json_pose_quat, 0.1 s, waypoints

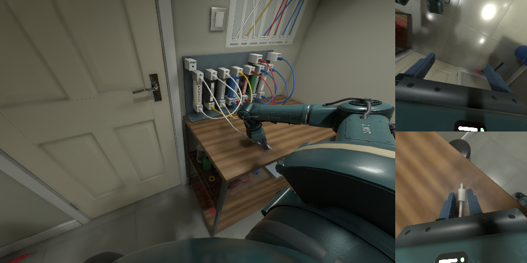R 301 -572 19, -42 -42 -81, -71 71 0, 27. L 301 379 210, 0 -1 -100, 1 100 -1, 110. Base. Head -34 38. Camera 101 -48 457, 65 -44 -61, -56 -83 0
{"right": {"position": [0.301, -0.572, 0.019], "rotation": [0.287, 0.363, -0.879, 0.121], "gripper": 0.027}, "left": {"position": [0.301, 0.379, 0.210], "rotation": [0.001, 0.004, 1.000, -0.003], "gripper": 0.110}, "base": [0.000, 0.000, 0.000], "head": [-0.591, 0.662]}

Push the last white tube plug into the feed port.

{"right": {"position": [0.302, -0.573, 0.018], "rotation": [0.281, 0.363, -0.880, 0.121], "gripper": 0.000}, "left": {"rotation": [0.000, -0.001, 1.000, -0.001]}, "head": [-0.579, 0.657]}
